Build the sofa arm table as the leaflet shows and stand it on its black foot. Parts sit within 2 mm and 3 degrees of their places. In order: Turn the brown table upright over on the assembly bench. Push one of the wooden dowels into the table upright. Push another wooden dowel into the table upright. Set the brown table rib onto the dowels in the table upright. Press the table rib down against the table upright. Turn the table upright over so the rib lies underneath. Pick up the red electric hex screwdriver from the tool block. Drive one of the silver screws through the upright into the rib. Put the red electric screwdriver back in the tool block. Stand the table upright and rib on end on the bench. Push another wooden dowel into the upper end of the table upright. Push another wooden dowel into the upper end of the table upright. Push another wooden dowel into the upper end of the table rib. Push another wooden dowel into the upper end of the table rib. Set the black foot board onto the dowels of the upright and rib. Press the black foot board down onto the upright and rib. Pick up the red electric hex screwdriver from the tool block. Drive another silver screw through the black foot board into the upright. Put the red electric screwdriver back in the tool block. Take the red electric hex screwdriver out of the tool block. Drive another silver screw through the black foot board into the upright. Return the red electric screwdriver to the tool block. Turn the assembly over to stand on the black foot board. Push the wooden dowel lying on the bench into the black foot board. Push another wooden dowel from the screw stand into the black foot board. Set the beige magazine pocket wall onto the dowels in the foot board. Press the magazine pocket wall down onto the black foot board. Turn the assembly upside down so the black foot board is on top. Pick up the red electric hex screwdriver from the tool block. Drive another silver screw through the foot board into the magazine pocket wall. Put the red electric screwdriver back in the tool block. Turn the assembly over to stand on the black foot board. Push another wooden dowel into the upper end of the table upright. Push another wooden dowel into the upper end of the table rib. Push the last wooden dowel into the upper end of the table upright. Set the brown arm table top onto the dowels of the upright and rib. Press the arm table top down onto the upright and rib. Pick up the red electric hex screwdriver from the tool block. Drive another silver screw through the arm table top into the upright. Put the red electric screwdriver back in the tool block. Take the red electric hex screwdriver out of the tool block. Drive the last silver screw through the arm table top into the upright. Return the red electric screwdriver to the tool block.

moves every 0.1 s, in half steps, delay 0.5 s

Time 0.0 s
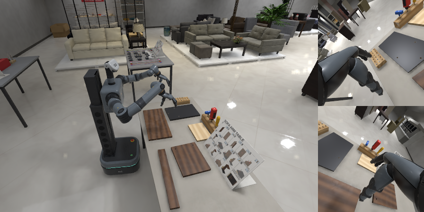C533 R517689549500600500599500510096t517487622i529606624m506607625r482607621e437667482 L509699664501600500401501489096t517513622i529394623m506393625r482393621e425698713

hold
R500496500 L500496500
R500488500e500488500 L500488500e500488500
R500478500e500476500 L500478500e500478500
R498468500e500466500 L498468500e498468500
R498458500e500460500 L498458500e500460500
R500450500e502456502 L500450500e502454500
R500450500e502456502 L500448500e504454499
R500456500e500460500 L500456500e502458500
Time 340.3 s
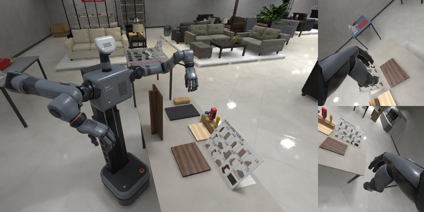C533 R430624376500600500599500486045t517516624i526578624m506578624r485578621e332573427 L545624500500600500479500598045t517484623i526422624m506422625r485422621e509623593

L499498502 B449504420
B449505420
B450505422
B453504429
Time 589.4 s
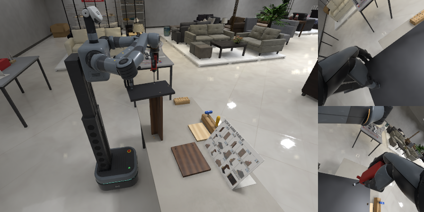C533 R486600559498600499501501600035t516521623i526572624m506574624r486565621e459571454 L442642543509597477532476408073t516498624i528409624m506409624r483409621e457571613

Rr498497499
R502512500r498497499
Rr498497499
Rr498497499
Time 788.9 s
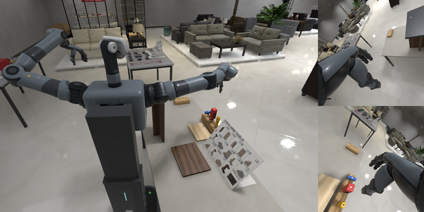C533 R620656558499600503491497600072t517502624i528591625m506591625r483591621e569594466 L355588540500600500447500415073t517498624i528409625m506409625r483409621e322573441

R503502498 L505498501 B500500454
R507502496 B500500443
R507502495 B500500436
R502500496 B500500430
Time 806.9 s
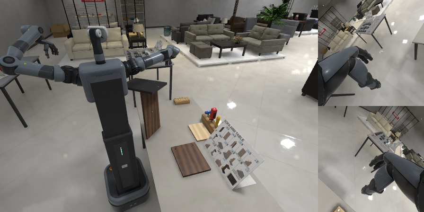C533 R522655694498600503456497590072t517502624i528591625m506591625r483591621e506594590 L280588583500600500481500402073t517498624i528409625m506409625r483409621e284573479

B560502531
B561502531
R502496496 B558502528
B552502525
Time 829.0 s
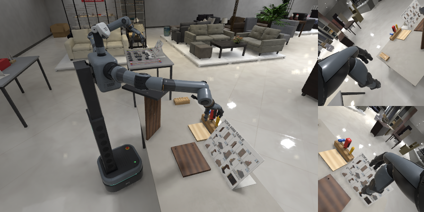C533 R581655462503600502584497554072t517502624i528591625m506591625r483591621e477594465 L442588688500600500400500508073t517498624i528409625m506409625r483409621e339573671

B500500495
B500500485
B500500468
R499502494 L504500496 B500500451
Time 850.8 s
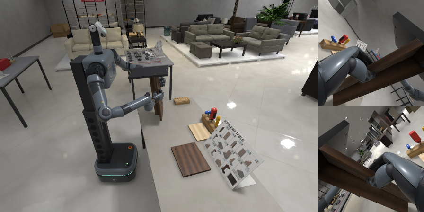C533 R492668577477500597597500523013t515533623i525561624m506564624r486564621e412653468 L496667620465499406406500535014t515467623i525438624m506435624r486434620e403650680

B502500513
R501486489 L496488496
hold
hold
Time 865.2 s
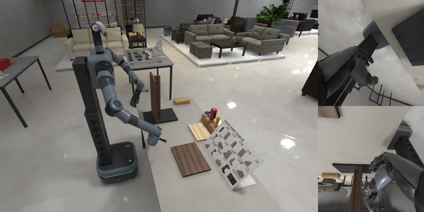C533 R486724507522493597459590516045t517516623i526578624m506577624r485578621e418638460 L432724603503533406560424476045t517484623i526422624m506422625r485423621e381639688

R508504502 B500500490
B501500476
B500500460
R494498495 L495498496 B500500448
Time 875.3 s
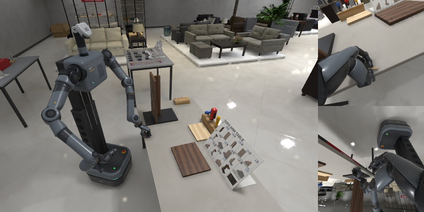C533 R418724450567492573473590534045t517516623i526578624m506577624r485578621e341638442 L467764524498594466404489475000t517464607i525446608m506456572r487460564e422659599

Li500503499r500500499
Lm500500499
Lt501496499i500504498m500500498r500499498
L500500500
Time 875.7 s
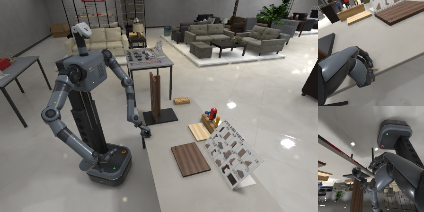C533 R418723450567492573473590534045t517516623i526578624m506577624r485578621e341638442 L467764524498594466404489475000t517464607i525446609m506456569r487459561e422659599

L500494502m500500498r500499498
L500486502i500503498
L500482500t500498499i500502499m500500501r500501500
L500482500r500501502
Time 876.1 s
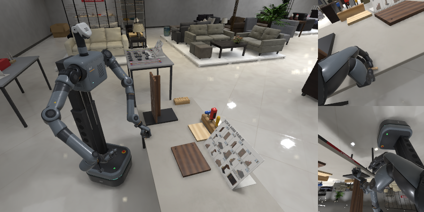C533 R418723450567492573473590534045t517516623i526578624m506577624r485578621e341638442 L467764524498594466404489475000t517464607i525447609m506456567r487459560e422659599

L504482504m500500502
L508480504
L516480507
L518482509
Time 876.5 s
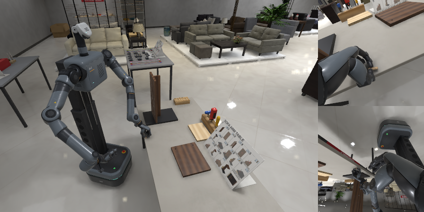C533 R418724450567492573473590534045t517516623i526578624m506577624r485578621e341638442 L467762524498594465404489475000t517464607i525446609m506456566r487458558e423658601

L521482513
L518482511e521484513
L521480513
L518482511
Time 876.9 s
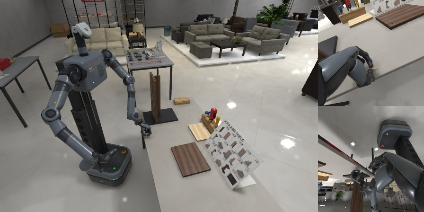C533 R418723450567492573473590534045t517516623i526578624m506577624r485578621e341638442 L469757525499594465404489475000t517464607i525446609m506456568r487459560e426656605

L512490507
L504496502
hold
hold
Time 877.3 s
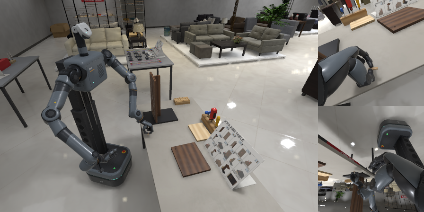C533 R418723450567492573473590534045t517516623i526578624m506577624r485578621e341638442 L473754528499594465404489475000t517464607i525446609m506456568r487459560e429654607

R508514540496492494500t500504500i500498500m500498500r500497500 L496494510510510490500
R515528579494482490500t500510500i499492500m500492500r501492500 L495490520517520479500
R518530595494478490500t500513500i499489500m500489500r501488500 L493488524519522477500
R520530595491478488500t500511500i499489500m500489500r501488500 L493488524519522477500
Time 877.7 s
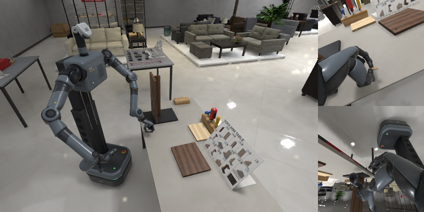C533 R418723450567493573473590534045t517516623i526578624m506577624r485578621e341638442 L475752529499594465404489475000t517464607i525446609m506456568r487459560e431652609

R518530591491480488500t500504500i500495500m500496500r500495500 L493488524519520477500
R518532591491480488500t501510497i500495499m500498499r500496500 L491488522519520477500e510488508
R518532591491480488500t500499500i500499500m500499500 L493488522519522477500
R518530591492480490500t500502501i500497501m500496501r500497500e529524519 L495488524519522477500
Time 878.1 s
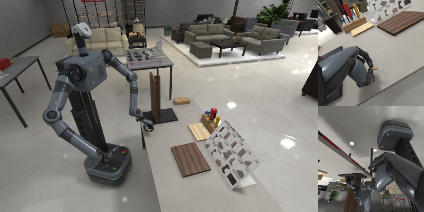C533 R420728464558491581475593528031t517524624i526571624m506571624r485571621e342641444 L475750533507597475401503486000t517464607i525446609m506456568r487459560e433651612

R518530593492480490500i500498501m500497501r500498500e533524521 L493490526519522477500
R518530593491480488500t500502500i500499500m500499500e533528525 L493490526517522475500
R518530593491480488500t502521493i499487496m500493498e533530527 L491492526517522477500
R518530593492480490500t500501500i500499500m500498500e537528530 L491494524519522477500
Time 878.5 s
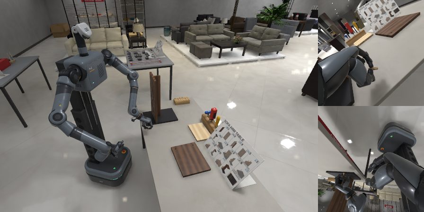C533 R423734482546491588480596520017t517532622i525565624m506566624r486564621e345646447 L474747537519597486402519501000t517464607i525446609m506456568r487459560e434649613

R518530591492480490500e539528534 L491494524519520477500
R518530591491480488500t499490503m500502501e542528538 L493494526519520477500
R518530595491478488500 L493496528519522477500
R518530595491480488500 L493498528519522477500e491508520
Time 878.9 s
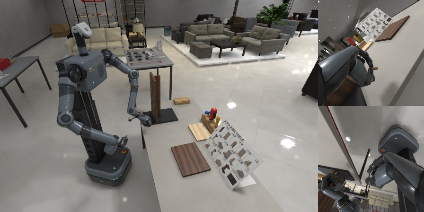C533 R427742505529493596487599511010t517535623i525561624m506562624r486562621e353654453 L472745544537593496410537524000t517464607i525446609m506456568r487459560e436647616

R518530595491480488500 L491500530519522475500e485514527
R518530593489480488500 L489500530519522475500e485514527
R518528593490480490500 L491500530517520477500e487510525
R516526587492482490500 L493502530517520477500e487510525
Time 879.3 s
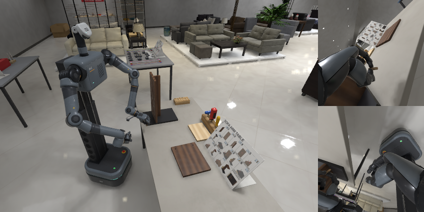C533 R430748523515496599493600505011t517533624i525561625m506561625r486562621e360659460 L471743549550586502421545541000t517464607i525446609m506456568r487459560e436646617

R510516554496488494500 L491504530519522477500e487510525
R503506516498496498500 L491504532519522477500e485510527
L491504530519522477500e485508525
R498500498 L491504530519522477500e485508523
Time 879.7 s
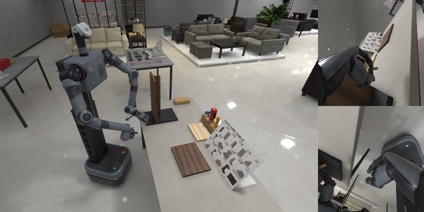C533 R433754544499502600502600498012t517532624i525561625m506561625r486562621e370664472 L470742556566575504438551560000t517464607i525446609m506456568r487459560e434648621

L491506532519522477500e487506521
L493506534519522477500e487506523
L493506534517522477500
L493506532517522477500e491504514
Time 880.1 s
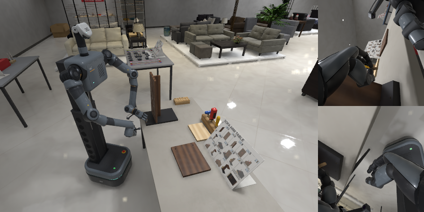C533 R435757553492505600506600496012t517532624i525561625m506561625r486562621e377666482 L468743563579562502459550576000t517464607i525446609m506456568r487459560e431650627

L493512528517518479500e485510513
L495520524513514483500
L497524512508508492500
L498526504502504498500
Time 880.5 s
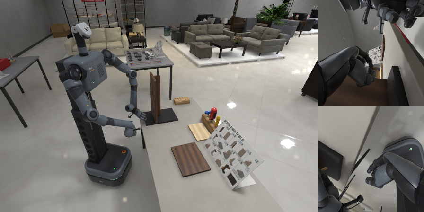C533 R435758553492505600506600496012t517532624i525561625m506561625r486562621e377666482 L467743570588547497481543588000t517464607i525446609m506456568r487459560e428651632

L500518500
hold
hold
hold
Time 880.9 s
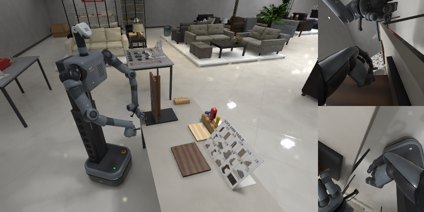C533 R435757553492505600506600496012t517532624i525561625m506561625r486562621e377666481 L466746576593535490498534594000t517464607i525446609m506456568r487459560e425653634

L500504500500498498500
L500508500498500496500
L500510500496500496500
L500510500496500496500
L498510500498500496500
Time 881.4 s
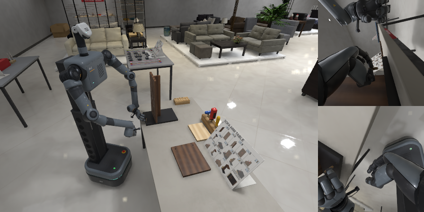C533 R435757553492505600506600496012t517532624i525561625m506561625r486562621e377666481 L466749576593535489499534594000t517464607i525446609m506456568r487459560e423656632

L500510500498500496500
hold
L500502500
hold
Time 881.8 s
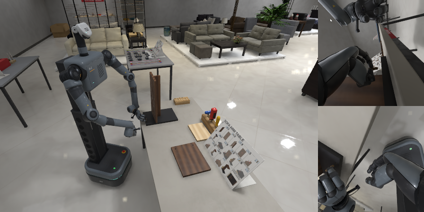C533 R435757553492505600506600496012t517532624i525561625m506561625r486562621e377666481 L466751576594532488499536593000t517464607i525446609m506456568r487459560e420659629

hold
hold
hold
L500502500
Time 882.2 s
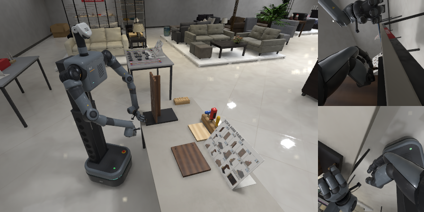C533 R435757553492505600506600496012t517532624i525561625m506561625r486562621e377666481 L466753576595530488500537593000t517464607i525446609m506456568r487459560e418661628

L500504500
L498506500
L500506500
L500506500
L500506500
hold
Lt502498499m500500501r500500501
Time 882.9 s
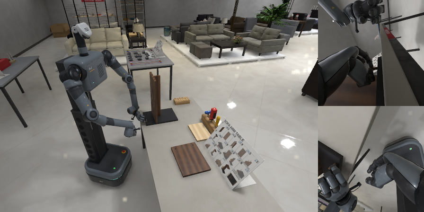C533 R435757553492505600506600496012t517532624i525561625m506561625r486562621e377666481 L466753576595530488500537593000t517464607i525446609m506456568r487459560e417662627

hold
hold
Lt502497499i500503498
L498502500r500500499
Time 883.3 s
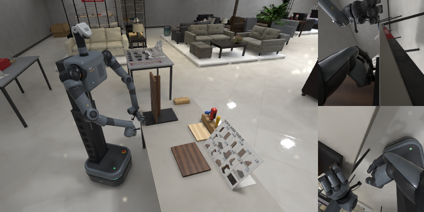C533 R435757553492505600506600496012t517532624i525561625m506561625r486562621e377666481 L466755576595530488500537593000t517464607i525446609m506456568r487459561e416663626

Lt500499500i500501500r500500499
Lt500501500i500499500r500501500
Lt500502500i500498500r500500501
Lt500503500i500498500
L502500500500500498500t500504500i500494500m500500501r500500501
Lt501506500i501492500m500500503r500500503
Lt501503500m500500505r500501504
hold
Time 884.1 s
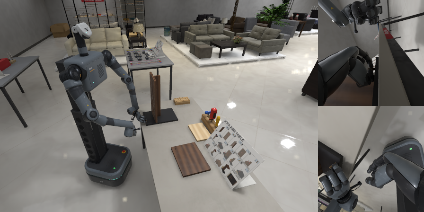C533 R435757553492505600506600496012t517532624i525561625m506561625r486562621e377666481 L466755576595530488500537593000t517465608i525445609m506456569r487459561e416663626

Lm500500503r500500503
Lm500500502
Lr500500501
hold
hold
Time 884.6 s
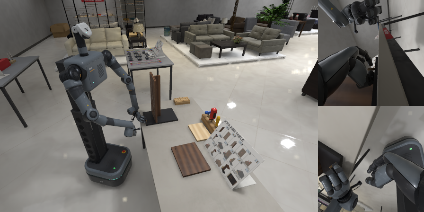C533 R435757553492505600506600496012t517532624i525561625m506561625r486562621e377666481 L466755576595529488501537593007t517470607i525438609m506456571r487459564e415664626

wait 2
L500498500
L500492500
L500488500
L498486500
L500486500
L500484500
L500484500
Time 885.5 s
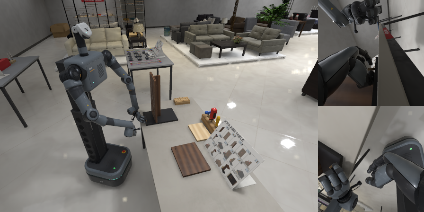C533 R435757553492505600506600496012t517532624i525561625m506561625r486562621e377666481 L466755576595529488501537593007t517470608i525437609m506456575r487460567e416663626

L500482502
L500478500
L500470500
L500468500
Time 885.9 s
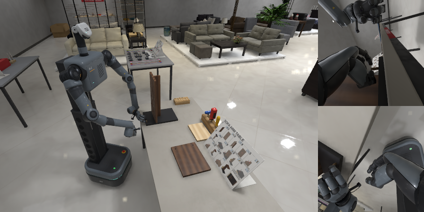C533 R435757553492505600506600496012t517532624i525561625m506561625r486562621e377666481 L466751576595529488500537593007t517470608i525437609m506456575r487460567e419660629

L500480500
hold
L500498500
hold
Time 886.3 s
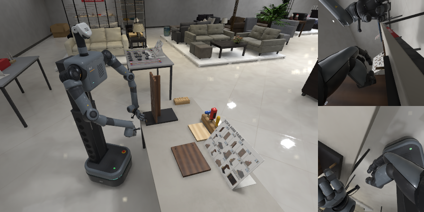C533 R435757553492505600506600496012t517532624i525561625m506561625r486562621e377666481 L466748576595529488500537593007t517470608i525437609m506456575r487460567e422658631

R500496494498498498500 L500500502500498502500
R498474462494492490500 L500500502499496514500
R497450426487486485500 L500500502499494528500
R494440408485482483500 L502498502499492534500
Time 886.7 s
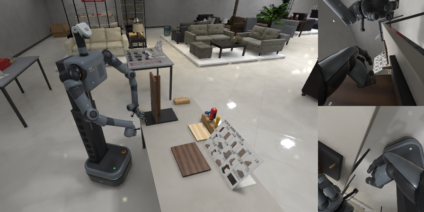C533 R435757553492505600506600496012t517532624i525561625m506561625r486562621e377666481 L466743576595529488501537593007t517470608i525437609m506456575r487460567e424654634

R492438408485480481500 L500498502497492534500e525464519
R492438410485480481500 L500498504497492534500
R492438412485480481500e477440429 L502498506499492534500
R492438410485480481500e477436435 L502498506499492534500
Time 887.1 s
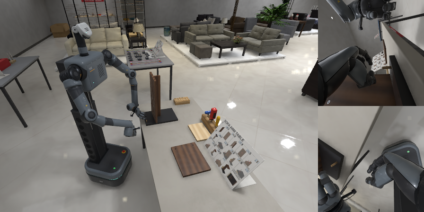C533 R434754548488509599511599492012t517532624i525561625m506561625r486562621e376664477 L466744576593536490496537593007t517470608i525437609m506456575r487460567e425653635

R492438410485480483500 L502498502497492534500
R492438410485480483500 L502500502497492534500
R492440410485482481500 L502500504499492534500
R490440410485482481500 L504498504499492534500
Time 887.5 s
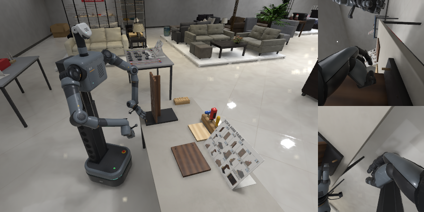C533 R432741527477524594527595483012t517532624i525561625m506561625r486562621e370654457 L466744577581559494480535592007t517470608i525437609m506456575r487460567e430645640

R490438412485480483500 L502500504499492534500
R492436412485480481500 L502500504497490534500e514470503
R492436416485480481500 L504500504497490534500
R493432418483478481500 L504500504499492534500
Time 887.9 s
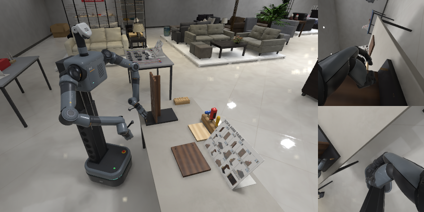C533 R430728508468539586543587477012t517532624i525561625m506561625r486562621e364640444 L466745578563578498466530589007t518470608i525437609m506456575r487460567e433638644

R497428420483476479500 L504500504499492534500
R497422424481476477500 L504500506497492534500
R497418430479474475500 L504502504497492534500
R499416434479474475500 L502510502499494532500
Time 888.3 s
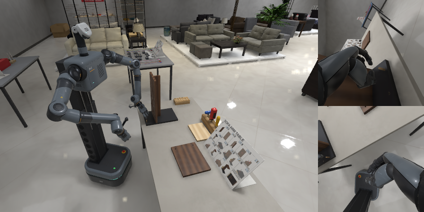C533 R428715488464554576559576474012t517532624i525561625m506561625r486562621e356625436 L465745579541591500454521586007t518470608i525437609m506456575r487460567e436632646

R501412438479472473500 L502516504499494526500e479524517
R504410442477472473500 L502512504499496514500
R504406446475472471500 L502502504500498504500
R506404450475470471500 L500498500
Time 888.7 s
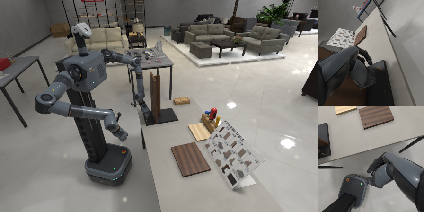C533 R427699470462570560576561476012t517532624i525561625m506561625r486562621e349609433 L465745579516599500445509583007t518470608i525437609m506456575r487460567e437627647

R506404452475468471500
R506404454475470469500
R506404456475470469500
R504402456475468469500
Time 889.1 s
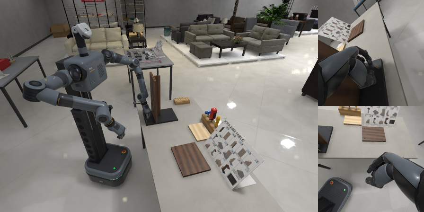C533 R428681455469587539591539485012t517532624i525561625m506561625r486562621e341591434 L465748580500600500441500581007t518470608i525437609m506456575r487460567e434630649

R504410458477472473500
R501446472485482483500
R500486490
hold
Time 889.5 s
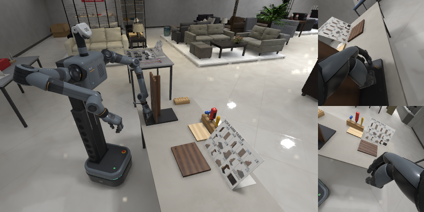C533 R430660444485598515599515502012t517532624i525561625m506561625r486562621e334573441 L465748580500600500441500581007t518470608i525437609m506456575r487460567e435630649

hold
hold
hold
hold
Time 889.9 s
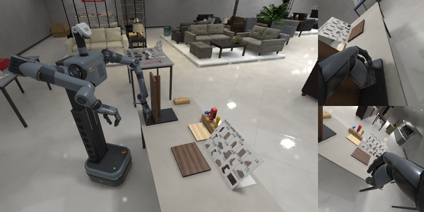C533 R431645436501600500598500518012t517532624i525561625m506561625r486562621e327564448 L465748580500600500441500581007t518470608i525437609m506456575r487460567e435630649

hold
Le485514513
L500500498e473522521
Re496504496 Le473522519
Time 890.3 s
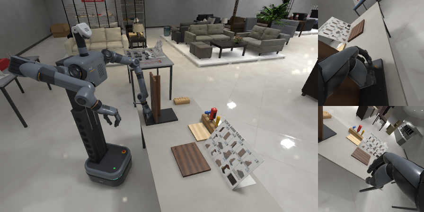C533 R431645436500600500598500518012t517532624i525561625m506561625r486562621e327564448 L465748580500600500441500581007t518470608i525437609m506456575r487460567e435630649

Le477518515
Le479516515
Le481516513
L500502496498500500500
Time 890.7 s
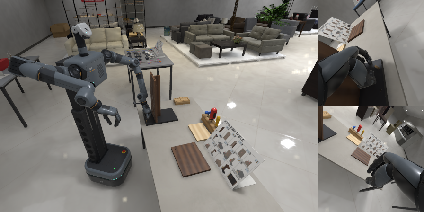C533 R431645436500600500598500518012t517532624i525561625m506561625r486562621e327564448 L465748580500600500441500581007t518470608i525437609m506456575r487460567e433631650

L496510494492500494500
R500498500 L494518494486502491500
L494522506488500491500
L499520512494498494500
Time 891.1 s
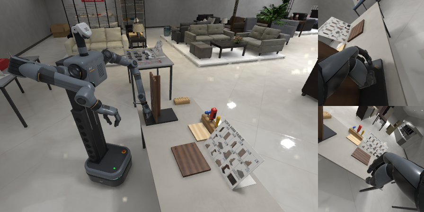C533 R431645436500600500598500518012t517532624i525561625m506561625r486562621e327565447 L465748580500600500441500581007t518470608i525437609m506456575r487460567e428635654

L500516504
L500516498
L500518498
L498522500
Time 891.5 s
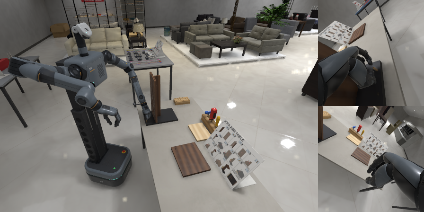C533 R431645436500600500598500518012t517532624i525561625m506561625r486562621e327565447 L465751579505600493442509581007t518470608i525437609m506456575r487460567e411649657

L498524502500500500500
L496526504i500497503
L496528504i500496505
hold
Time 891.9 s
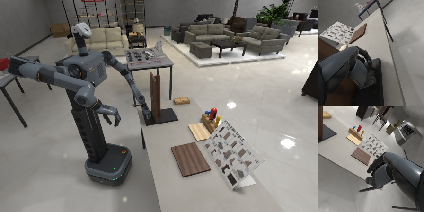C533 R431645436500600500598500518012t517532624i525561625m506561625r486562621e327565447 L465754580506599492442510581006t518470608i525439607m506456575r487460567e406654656

Li500495507
Li501494508
Li501493509
L494516506i501492509
